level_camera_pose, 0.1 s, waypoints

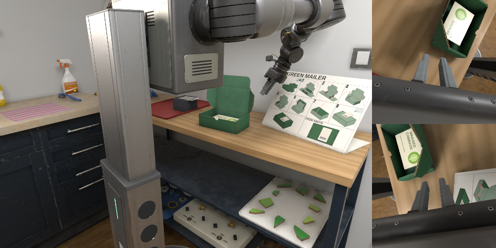R 367 244 1136, -39 87 29, 71 9 70, 21. L 88 242 1341, 39 87 -29, -45 -9 -89, 21. Base. Camera 429, -1 33 94, 100 3 0
R592561534461587529571509570021 L522561585539587471455491411021 B500500500

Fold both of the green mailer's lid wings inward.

R592568536456586523560509579021 L523568586536586464441491420021
